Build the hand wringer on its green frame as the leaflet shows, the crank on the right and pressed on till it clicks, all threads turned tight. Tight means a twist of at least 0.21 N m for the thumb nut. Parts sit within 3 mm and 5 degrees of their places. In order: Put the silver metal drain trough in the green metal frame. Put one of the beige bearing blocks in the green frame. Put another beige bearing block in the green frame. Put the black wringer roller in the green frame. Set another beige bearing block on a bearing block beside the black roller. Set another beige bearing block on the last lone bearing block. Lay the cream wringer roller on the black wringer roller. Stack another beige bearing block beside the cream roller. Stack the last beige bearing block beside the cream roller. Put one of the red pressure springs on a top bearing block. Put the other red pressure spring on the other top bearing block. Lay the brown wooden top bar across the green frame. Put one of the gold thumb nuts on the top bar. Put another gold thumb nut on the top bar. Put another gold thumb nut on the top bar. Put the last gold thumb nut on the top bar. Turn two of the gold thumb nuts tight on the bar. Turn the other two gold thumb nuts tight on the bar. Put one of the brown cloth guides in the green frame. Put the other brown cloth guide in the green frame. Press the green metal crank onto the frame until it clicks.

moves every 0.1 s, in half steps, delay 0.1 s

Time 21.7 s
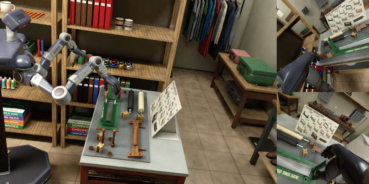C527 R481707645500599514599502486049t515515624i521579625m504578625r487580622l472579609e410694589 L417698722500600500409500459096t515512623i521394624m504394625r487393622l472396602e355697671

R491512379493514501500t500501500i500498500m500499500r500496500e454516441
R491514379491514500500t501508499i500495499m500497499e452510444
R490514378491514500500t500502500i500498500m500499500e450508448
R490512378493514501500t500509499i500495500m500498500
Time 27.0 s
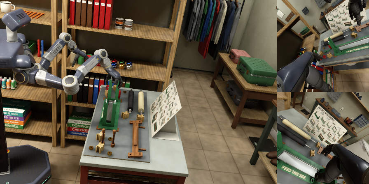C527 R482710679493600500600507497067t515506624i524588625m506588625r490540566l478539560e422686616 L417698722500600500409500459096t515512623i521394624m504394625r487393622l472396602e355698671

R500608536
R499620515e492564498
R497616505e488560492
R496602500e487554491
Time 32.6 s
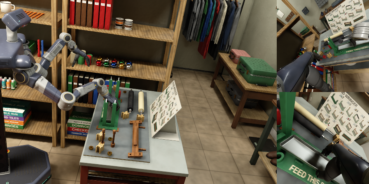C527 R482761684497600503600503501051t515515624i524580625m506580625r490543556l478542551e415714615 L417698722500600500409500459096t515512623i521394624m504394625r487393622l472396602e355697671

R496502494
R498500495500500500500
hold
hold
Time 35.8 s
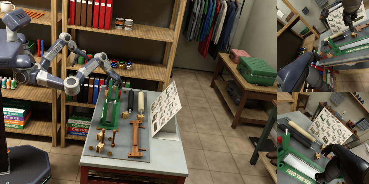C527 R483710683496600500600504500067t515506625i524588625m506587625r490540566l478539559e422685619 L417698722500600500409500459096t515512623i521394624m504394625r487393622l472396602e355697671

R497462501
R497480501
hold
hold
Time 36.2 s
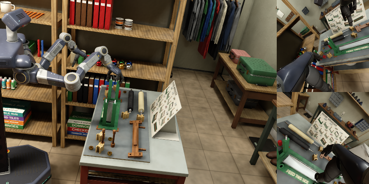C527 R483703683496600500600504500067t515506625i524588625m506587625r490540566l478539559e422682620 L417698722500600500409500459096t515512623i521394624m504394625r487393622l472396602e355697671

hold
hold
hold
R497500501
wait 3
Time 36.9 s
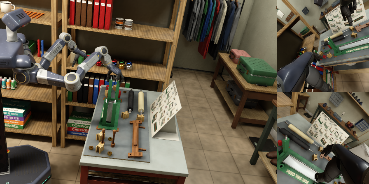C527 R483703683496600500600504500067t515506625i524588625m506587625r490540566l478539559e422682620 L417698722500600500409500459096t515512623i521394624m504394625r487393622l472396602e355697671

Ri499501500
Rt500496500i499505501m500503500r500499505l501500501
Rt500489500i498510501m499509500r499502527l501498514
Rt500484499i498515499m498515500r496528551l499510538
Rt500486498m498515499r497558549l494542547
Ri499507498m499510499r499558527l492562529
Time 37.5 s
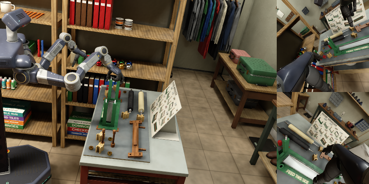C527 R483703683496600500600504500096t515491624i522603625m505601625r487564617l478549599e422682620 L417698722500600500409500459096t515512623i521394624m504394625r487393622l472396602e355697671

Rm499505500r500541505l494551506
Rr501518498l499524494
Rl500511495
Rr500503499
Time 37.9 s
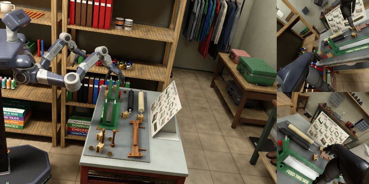C527 R483703683496600500600504500096t515488623i521606624m504607625r488606622l473598605e422682620 L417698722500600500409500459096t515512623i521394624m504394625r487393622l472396602e355697671

R496488498t500513502i500489501m500492500r500493500l500492503
R496470496t500518502i500484501m500488500r500488500
R496460485500502500500i500486501m500489500r500488500l500489504
R495462466498506499500t500511500i500488500m500488500r500489500l499489501
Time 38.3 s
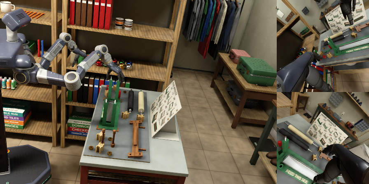C527 R483698681496600500600504500075t515504625i521591625m504596625r488595622l473587610e422680620 L417698722500600500409500459096t515512623i521394624m504394625r487393622l472396602e355697671

R492480440498508499500t500511500i500488500m500488500r500488500l499492500e492492458
R491504415500510500500t500511500i500489500m500488500r500489500e487510433
R491522397501512498500t500504500i500495500m500488500r500489500l500500499e481530421
R491530388501512498500t500502500i500496500m500495500r500495500l500500499e473534415
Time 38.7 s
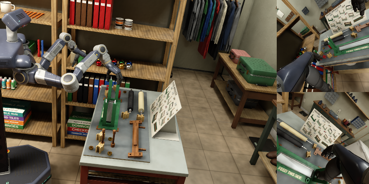C527 R482698663497600500600503492050t515515625i521578626m504581626r488581622l472579610e419682606 L417698722500600500409500459096t515512623i521394624m504394625r487393622l472396602e355697671

R490532385500512500500t500502500m500495500r500495500e465534418
R490532385498512499500m500499500l500499500e461532422
R490532385498514499500t501510498i500494499m500497499
R490530383498514499500t500501500i499500500m500499500
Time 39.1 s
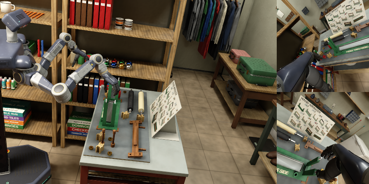C527 R480706637498600500598502482043t515518624i521575625m504577625r488577622l472579609e410690588 L417698722500600500409500459096t515512623i521394624m504394625r487393622l472396602e355698671

R490530383500512500500i500501500
R490532383501514498500e446530444
R490532383499514497500e445528450
R490532383498512499500e447526458
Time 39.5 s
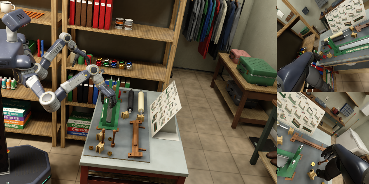C527 R478714607499600500596501471044t515517625i521576625m504576625r488577622l472579609e398697575 L417698722500600500409500459096t515512623i521394624m504394625r487393622l472396602e355697671

R491538388498512499500e448530465
R491550393498514499500e449536472
R490566403498512499500e450542479
R492584422499508497500e454548488
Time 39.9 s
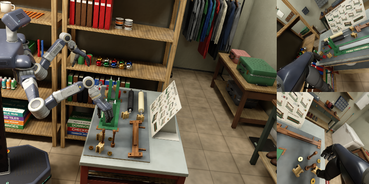C527 R477727584500600500593500463044t515517625i521576625m504576625r488577622l472579609e386705568 L417698722500600500409500459096t515512623i521394624m504394625r487393622l472396602e355697671

R495592444501506498500e462550496
R496588467500504500500e473546504
R497574487498502499500e482538509
R497554496
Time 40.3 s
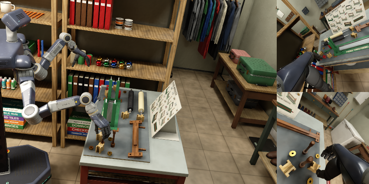C527 R477745578500600500592500460044t515517625i521576625m504576625r488577622l472579609e379715569 L417698722500600500409500459096t515512623i521394624m504394625r487393622l472396602e355697671

R496530500
R497512501
R497500501
hold
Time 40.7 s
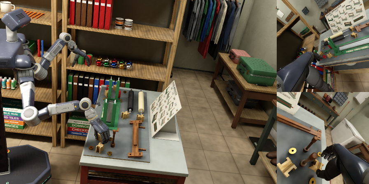C527 R477749577500600499592500460044t515517625i521576625m504576625r488577622l472579609e378718569 L417698722500600500409500459096t515512623i521394624m504394625r487393622l472396602e355697671

hold
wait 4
R501514503
R502530505
R500540504503500499500
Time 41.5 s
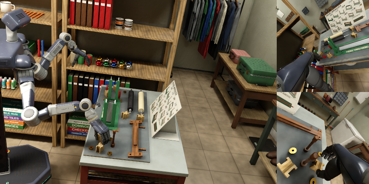C527 R477752578500600500592500460044t515517625i521576625m504576625r488577622l472579609e378719570 L417698722500600500409500459096t515512623i521394624m504394625r487393622l472396602e355697671

R497544501
R497538501500500500500
R497526501t500505500i500496500m500495500r500495500l500496500e499506502
R497512501t500508500i500492500m500492500r500492500l500493500
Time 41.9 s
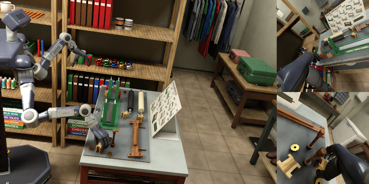C527 R477761578500600501592500461043t515518625i521575625m504575626r488576622l472578609e377723572 L417698722500600500409500459096t515512623i521394624m504394625r487393622l472396602e355697671

Rt501507499i500497500m500498500r500494500
R497498501t500503500i500498500m500497500l500498500
Rt500504500i500495500m500495500r500496500l500495500
Ri500495500
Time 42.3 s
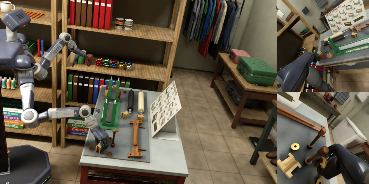C527 R477762578500600500592500460030t515525625i521570625m504569626r488569622l472572609e376723572 L417698722500600500409500459096t515512623i521394624m504394625r487393622l472396602e355697671

Rt500501500i500499500m500499500
Rt501509498i500498499m500499499r500496500l500497500
Rt501517495i499494498m500497498r500497500
Rt501520494i499491497m500495498r500497499
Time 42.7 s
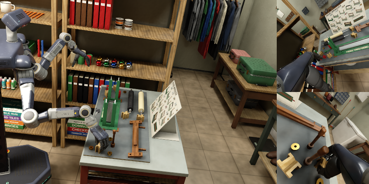C527 R477762578500600500592500460026t516528624i521569625m504568625r488566622l472566609e376723572 L417698722500600500409500459096t515512623i521394624m504394625r487393622l472396602e355697671

R497494501i499490497r500496498
R497474501i500488497m501494498l500498500
R497452501
R497436501t500518494r500498499
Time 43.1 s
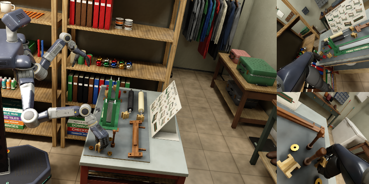C527 R477757578500600500592500460025t516528624i521568625m504567625r487565621l472565609e377721571 L417698722500600500409500459096t515512623i521394624m504394625r487393622l472396602e355697671

R499424502
R498412504e519454485
R497404505500496500500e519448485
R497412514500488500500e519452489
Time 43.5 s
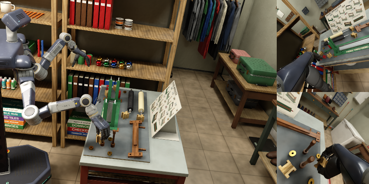C527 R477738578500600500592500461025t516528624i521568625m504567625r487566621l472564609e381712568 L417698722500600500409500459096t515512623i521394624m504394625r487393622l472396602e355697671

R497428528500476500500
R498448539500464500500
R499464551500452500500
R501470561500446500500
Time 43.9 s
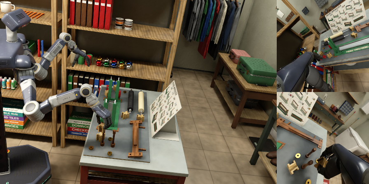C527 R477725588500600500600500493025t516528624i521568625m504567625r487566621l472564609e383707567 L417698722500600500409500459096t515512623i521394624m504394625r487393622l472396602e355697671

R500468563500442500500t499518495
R499468564500442500500e522484509
R499468564501442498500e528480512
R500468563501442498500
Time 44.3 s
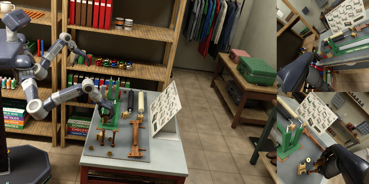C527 R478719601500600500595500532025t515527624i521567625m504567625r487566621l472564609e388703569 L417698722500600500409500459096t515512623i521394624m504394625r487393622l472396602e355697671

R499468564500440500500
R499468564500440500500
R499468564500442500500
R499468564500442500500
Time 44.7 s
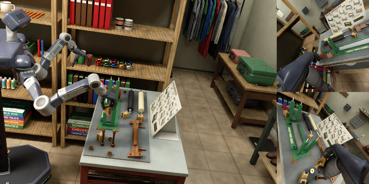C527 R478713615500600500571500571025t515527624i521567625m504567625r487566621l472564609e398699575 L417698722500600500409500459096t515512623i521394624m504394625r487393622l472396602e355697671

R499468564500442500500e548466542
R499466564501442498500e548462547
R499468564500442500500e550458556
R499470560500446500500e545460561
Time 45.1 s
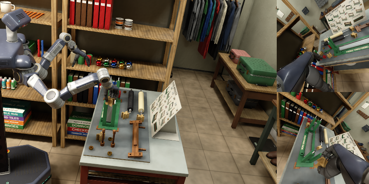C527 R479705631500600500528500596025t515527624i521567625m504567625r487566621l472564609e409690586 L417698722500600500409500459096t515512623i521394624m504394625r487393622l472396602e355698671

R498474553500452500500e537462559
R497484541500464500500
R497494528500474500500
R497514514500486500500
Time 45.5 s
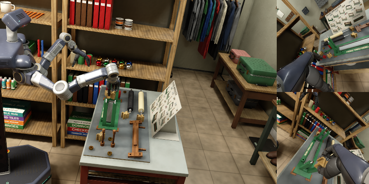C527 R479703639500600500503500600025t515527624i521567625m504567625r487566621l472564609e415684597 L417698722500600500409500459096t515512623i521394624m504394625r487393622l472396602e355697671

R496532507500494500500
R496538503
R497534501
R497518501
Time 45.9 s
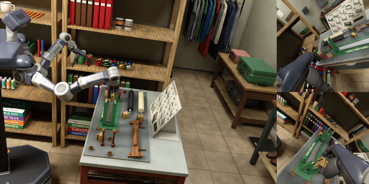C527 R479710639499600500501500600025t515527624i521567625m504567625r487566621l472564609e415689597 L417698722500600500409500459096t515512623i521394624m504394625r487393622l472396602e355697671

hold
R496498503499500497500
hold
R497498501500500500500
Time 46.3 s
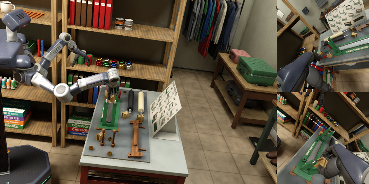C527 R479711640500600500501500600025t515527624i521567625m504567625r487566621l472564609e415690596 L417698722500600500409500459096t515512623i521394624m504394625r487393622l472396602e355697671

hold
hold
hold
R496498500500498500500
R496500500498496499500
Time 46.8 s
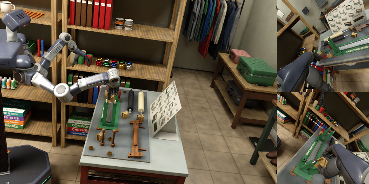C527 R479711639500600500500500600025t515527624i521567625m504567625r487566621l472564609e415689597 L417698722500600500409500459096t515512623i521394624m504394625r487393622l472396602e355697671

R495502502497496501500
R495502502497496501500
R496502500498494499500
R496502500500494500500
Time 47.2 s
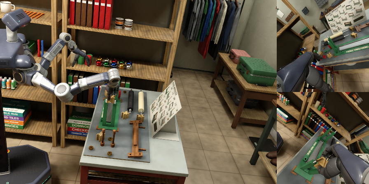C527 R479712639500600499496501600025t515527624i521567625m504567625r487566621l472564609e415689598 L417698722500600500409500459096t515512623i521394624m504394625r487393622l472396602e355697671

R496504500
R497506501497498501500
R497508501
R496508503500500500500
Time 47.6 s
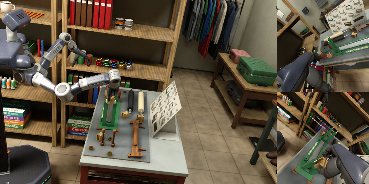C527 R479714639499600498494502600025t515527624i521567625m504567625r487566621l472564609e416689598 L417698722500600500409500459096t515512623i521394624m504394625r487393622l472396602e355697671

hold
R496500500
hold
hold
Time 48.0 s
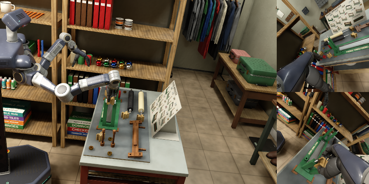C527 R479715639499600498494502600025t515527624i521567625m504567625r487566621l472564609e416690598 L417698722500600500409500459096t515512623i521394624m504394625r487393622l472396602e355697671

R497518501499500497500
R497536501501500494500t499519495m499495499r501497499
R496534500500500487500e483532476
R493524501501500476500e474536462
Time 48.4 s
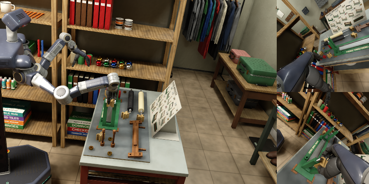C527 R479721639504600498494502600025t515527624i521567625m503567625r488566621l472564609e413695595 L417698722500600500409500459096t515512623i521394624m504394625r487393622l472396602e355697671

R491520500501500467500
R491520500502498461500t499516495i500491498m500496499r500498499
R491524500504498457500t499515495i500492498
R491524500504500457500t499514496
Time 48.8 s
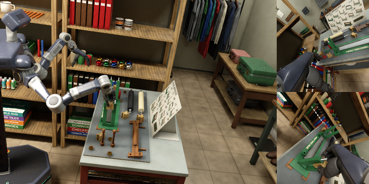C527 R478726639533595500494502600025t515527624i521568625m503567626r488567621l472564609e404708585 L417698722500600500409500459096t515512623i521394624m504394625r487393622l472396602e355697671

R491524500504500457500t499513496i500493498r501498500
R491524500502498456500t499515496i500492498e442564482
R493526501502498456500t499516496e438566489
R493526501504498457500t500517495i499490498m501495498e437568500
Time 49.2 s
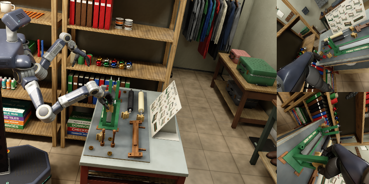C527 R478731639562578502494502600025t514528624i522568625m503568626r489566621l472564609e391723581 L417698722500600500409500459096t515512623i521394624m504394625r487393622l472396602e355697671

R493524501502498461500r499498500
R493522501501500467500
R495530502501500476500t501515496
R497538501501500485500
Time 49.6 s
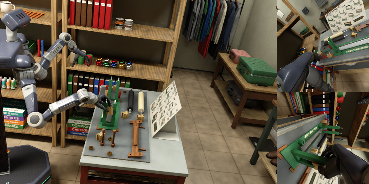C527 R478736639580560503495502600025t514528624i521568625m504568626r488564621l472564609e378736584 L417698722500600500409500459096t515512623i521394624m504394625r487393622l472396602e355697671

R497556501r500498500
R497570501
R498566499t501514497i500491498
R497550501r500499500e483516512
